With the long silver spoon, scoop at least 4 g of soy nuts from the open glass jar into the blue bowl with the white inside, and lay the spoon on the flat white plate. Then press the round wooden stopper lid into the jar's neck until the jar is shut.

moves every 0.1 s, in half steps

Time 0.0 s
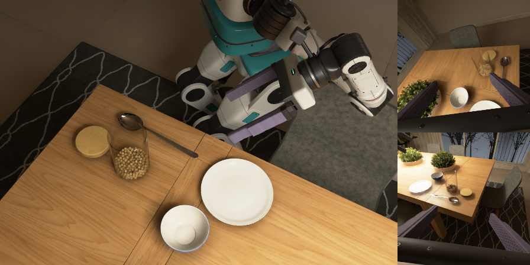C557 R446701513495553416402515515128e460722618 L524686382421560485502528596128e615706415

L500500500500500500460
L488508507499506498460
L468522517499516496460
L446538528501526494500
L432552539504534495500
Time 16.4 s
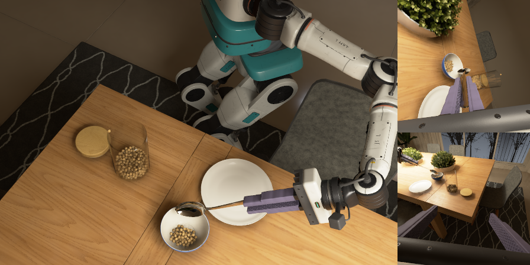C557 R446701513495553416402515515128e460722618 L537728350414550507456419537014e618692417

L524502535457538513500
L526504538452538514500
L525506539454538515500
L525508539454540515500
L523512537454540515500
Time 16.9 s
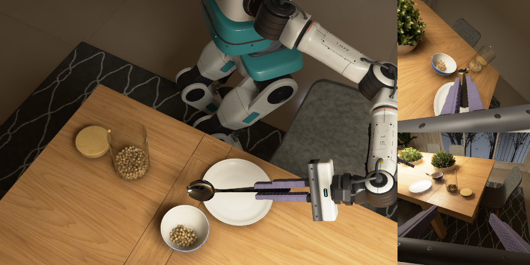C557 R446701513495553416402515515128e460722618 L544729360412545518487441580014e620701421

L525514536453538518500
L525518536453538521500e497546512
L524526535455536520500
L519532528456534518500
L513536520461532517500
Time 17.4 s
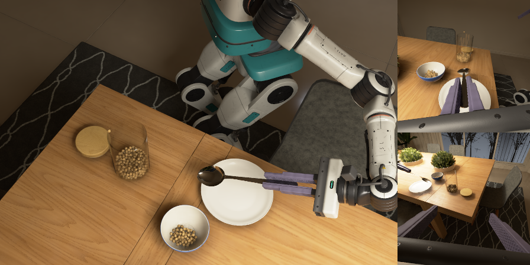C557 R446701513495553416402515515128e460722618 L550734369413540529521478595014e619711424

L508544511471524515500e490516493
L505548504482514509500e494502492
L510554500491506504500
L515560496
L517564492500500497500
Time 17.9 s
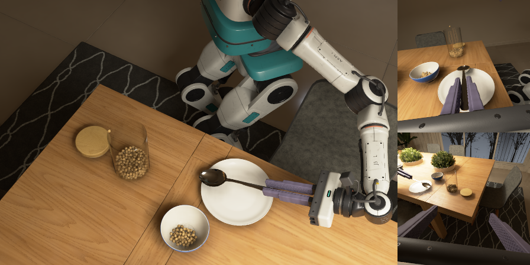C557 R446701513495553416402515515128e460722618 L553749371414537535537500593014e616715422

L515560493
L512548496
L508536497499500498500
L503528498
L502524499499500498528
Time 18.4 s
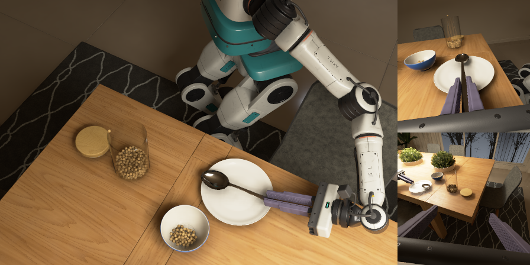C557 R446701513495553416402515515128e460722618 L556762369414538535538500593014e613719419

L502514499
hold
hold
hold
hold
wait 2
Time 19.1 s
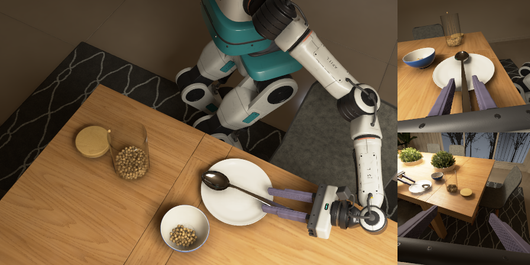C557 R446701513495553416402515515128e460722618 L556763369415539535538500593042e613719419

L500474497
L494448492500502500500
L459444486499508498500
L423454481499512498540
L403464481499514498540
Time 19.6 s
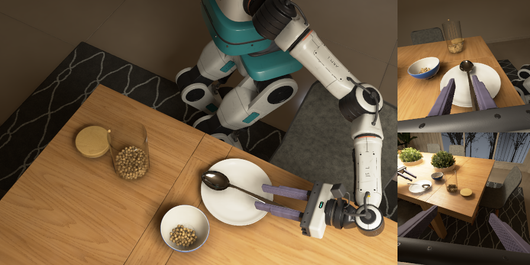C557 R446701513495553416402515515128e460722618 L548753366417540539542500591042e611714414

L397472483498514497540e453490448
L394474483498514497540
L395474482498514497540
L395474482499512496540
L395472482498508494540
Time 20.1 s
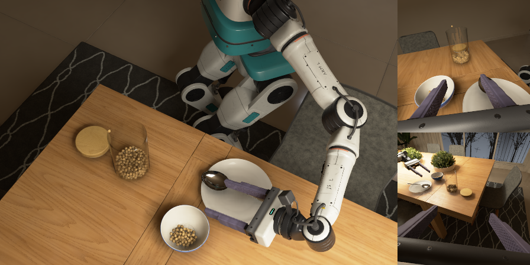C557 R446701513495553416402515515128e460722618 L519745362425543550555499584085e595708399

L398468485494500489539e452464466
L399462489492490486500e471476482
L400456491490480480500e484478489
L403452491489474476500e482478489
L405454494488472474500
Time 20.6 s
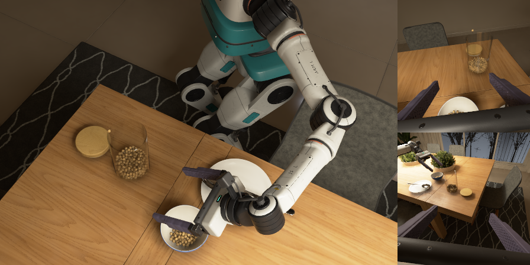C557 R446701513495553416402515515128e459722618 L493736359428557541548497588124e585699392

L404450493488472474500
L405452494488472474500
L404454500489472476500
L409462519491472479500
L415474540494472482500
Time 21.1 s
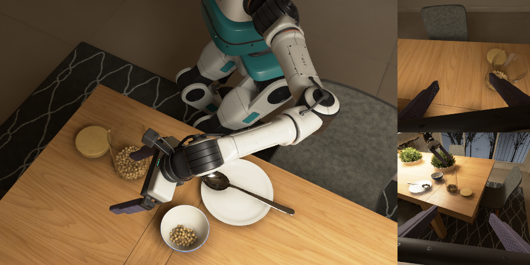C557 R446701513495553416402515515128e460722618 L464722360439578514520499598124e569685388

L423488561496474488500
L431498578498478491500e463468501
L435504587501478494500e462462503
L437504588501478494500e454464505
L438506587501480494500e439462509
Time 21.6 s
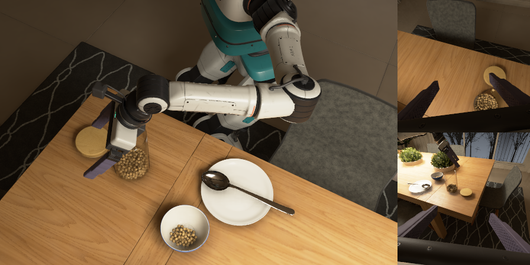C557 R446701513495553416402515515128e460722618 L445721381445584499498500600124e556675388

L437508588501480494500e431456515
L437506588501478494500e421452522
L438506587502476493500e415454530
L443512581502470493500e412456539
L450516570502462496500
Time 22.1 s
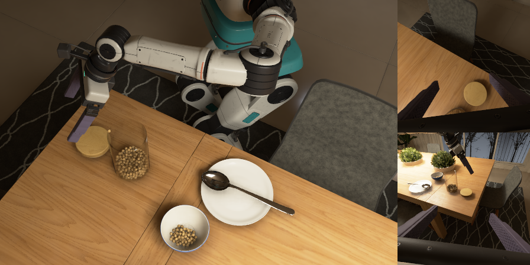C557 R446701513495553416402515515128e460722618 L429723402452587489478500598124e533662396

L473522543502452499500
L496530518500444500500
L508534504500442500500
L510532500500440500500e455506524
L512532499500440500500
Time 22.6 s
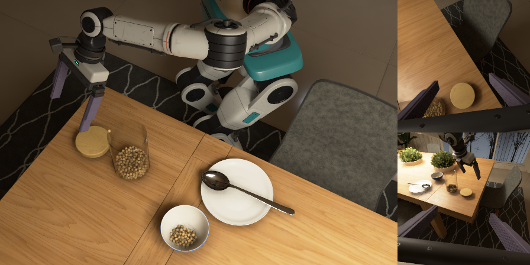C557 R446701513495553416402515515128e460722618 L426731411466588466430500571124e517658405

L513534500500440500500
L511532502500440500500
L512534503500442500500
L515536503498442501500
L516542505500442500500
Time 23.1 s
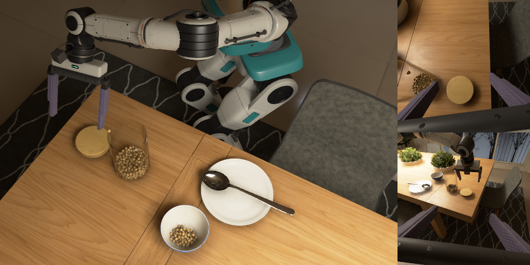C557 R446701513495553416402515515128e460722618 L429741411489587453402500522124e503662415

L520556507500448500500
L525566506500458500500
L522558503500472500500e483542501
L515542503500484500500e491536494
L508522501e496514498
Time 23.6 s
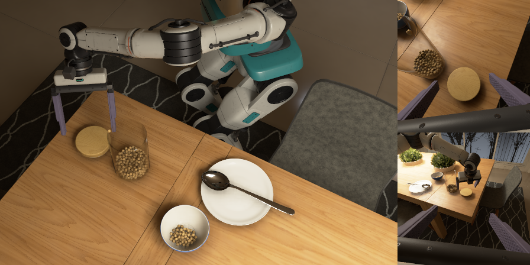C557 R446701513495553416402515515128e460722618 L435756412506588452401500487124e496672418

L503506500500498500500e500502500
hold
hold
L502518493
L503536488
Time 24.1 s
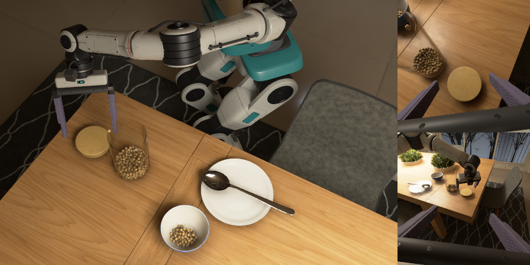C557 R446701513495553416402515515128e460722618 L435757412507588452401500486124e496673418

L502542486
L500536490
L502528496
L500520500
L500510500
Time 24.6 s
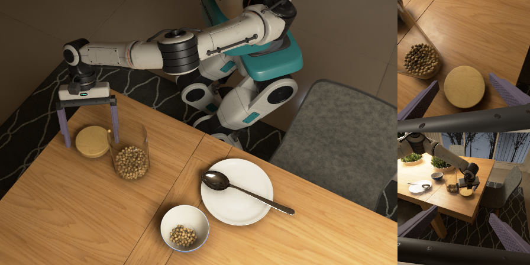C557 R446701513495553416402515515128e460722618 L436767410507588452401500486124e495678417

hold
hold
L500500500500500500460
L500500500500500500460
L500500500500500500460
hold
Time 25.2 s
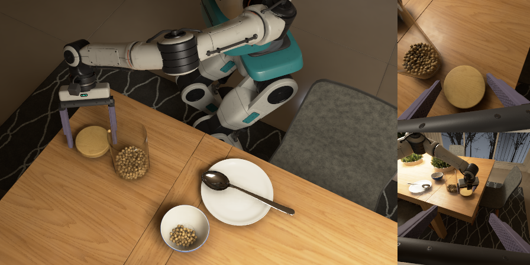C557 R446701513495553416402515515128e460722618 L436767410507588452401500486101e495678417

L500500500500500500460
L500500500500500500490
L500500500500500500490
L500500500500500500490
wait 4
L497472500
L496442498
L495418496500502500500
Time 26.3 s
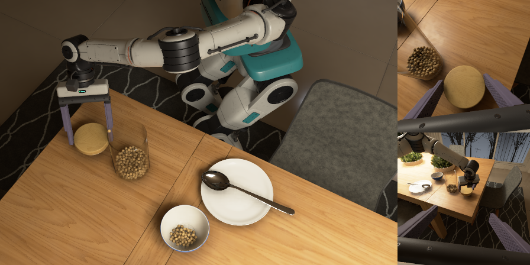C557 R446701513495553416402515515128e460722618 L435761410507588452401500486098e496675417

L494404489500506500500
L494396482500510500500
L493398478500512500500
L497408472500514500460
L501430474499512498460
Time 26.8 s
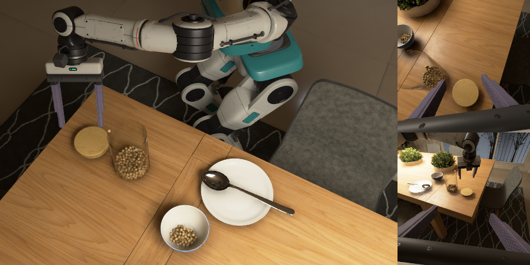C557 R446701513495553416402515515128e460722618 L434736405502588452400500495087e503663414

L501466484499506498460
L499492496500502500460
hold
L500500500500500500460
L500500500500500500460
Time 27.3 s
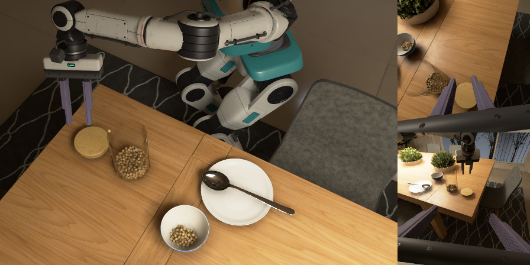C557 R446701513495553416402515515128e460722618 L434729403500588452400500499027e505661414

L500500500500500500472
hold
L500502500500500500540
L498518511500494500540
L498538524500488500540
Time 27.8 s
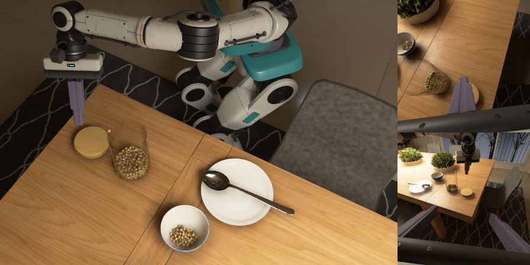C557 R446701513495553416402515515128e460722618 L434731404501588452400500498000e504662414

L497550530500486500540
L497554530500486500540
L499556526500490500540
L502556516498494501540
L504556509500496500540
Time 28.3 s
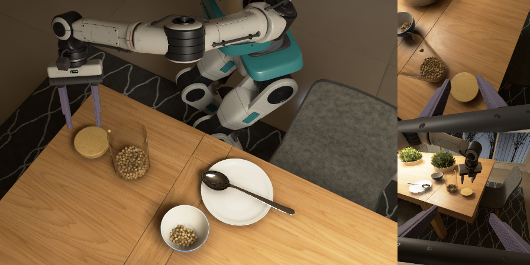C557 R446701513495553416402515515128e459722618 L434746410506587452401500487074e498669418

L505554506500498500540
L502548503500500500530
L502538503
L501522502
hold
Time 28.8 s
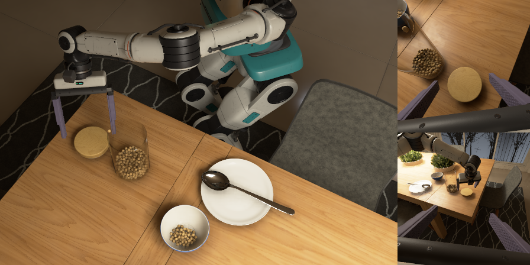C557 R446701513495553416402515515128e460722618 L434757411507587452401500486124e496674418

hold
L501516494
L502534489
L503540488
L501532492
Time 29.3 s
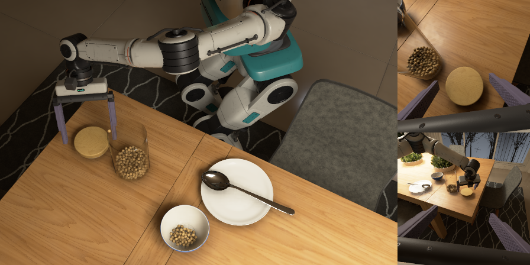C557 R446701513495553416402515515128e460722618 L435763410507587452401500486124e496677417

L500526497
L500520500
L500510500
hold
hold
L500500500500500500460
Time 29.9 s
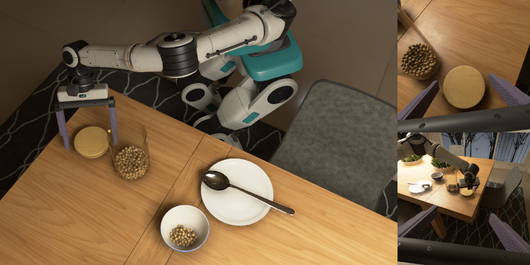C557 R446701513495553416402515515128e460722618 L435767409507587452401500486124e495680417

L500500500500500500460
L500500500500500500460
hold
L500500500500500500460
L500500500500500500490
L500500500500500500490
L500500500500500500490
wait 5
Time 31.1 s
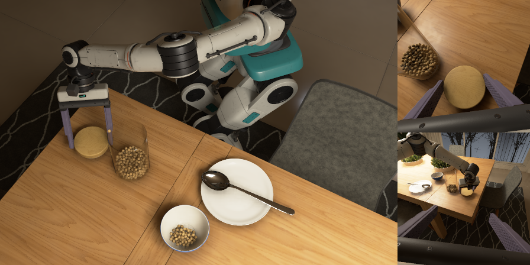C557 R446701513495553416402515515128e460722618 L435767409507587452401500486097e495680417

L500482500
L500462500
L500444500
L499430496500502500500e512460499
L496418491500506500500e516454498
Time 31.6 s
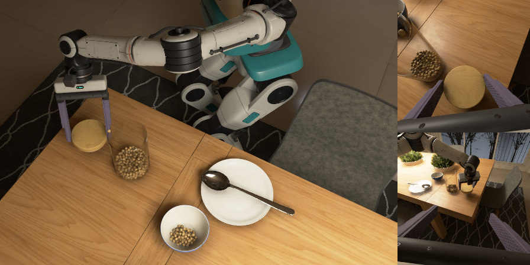C557 R446701513495553416402515515128e459722618 L435758409506588452401500487097e497673416

L496410485500508500500
L497410482500508500500
L497414480499510498500
L499424476499514498500
L501434472500514500500
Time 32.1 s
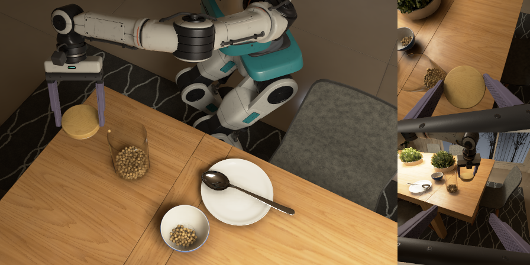C557 R446701513495553416402515515128e459722618 L434732404502587451400500497097e504663414

L502452476500512500500
L502468486500508500500
L501484494
hold
hold
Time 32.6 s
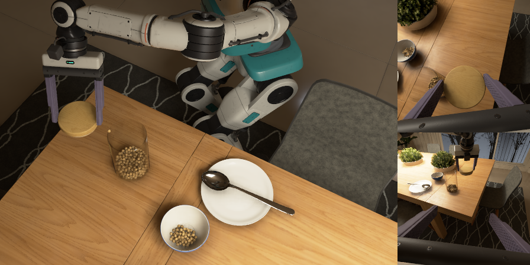C557 R446701513495553416402515515128e459722618 L434724400498588452400500503097e507660412

hold
L516502491500510500500
L531502481500518500500
L539500478500522500500
L541498484500526500500
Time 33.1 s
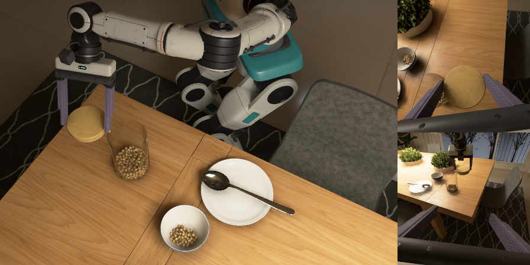C557 R446701513495553416402515515128e459722618 L441725396491587452402500518097e516660406

L542500489502528499500
L546500490502530499500e569504462
L552500493500536500500e581508461
L558500494500538500500
L556500495502538499500
